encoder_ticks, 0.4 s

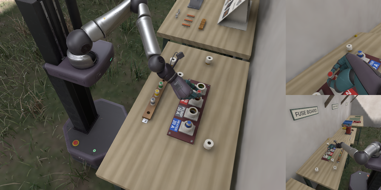R joints -61 78 -77 117 151 42 -18, 634 38 87, 67 45 -60, 55 -83 0, 9, tips 15 28 124, 16 60 125, 7 45 63, -10 43 56, -22 42 51. Torso joints 656. Base. Camera 618 -614 848, -23 57 -79, 93 37 0
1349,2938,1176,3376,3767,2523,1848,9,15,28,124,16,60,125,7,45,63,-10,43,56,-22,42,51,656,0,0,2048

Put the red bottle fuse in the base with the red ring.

1351,2959,1188,3373,3794,2526,1844,0,17,39,122,17,50,122,7,45,63,-11,43,56,-21,41,51,656,0,0,2048
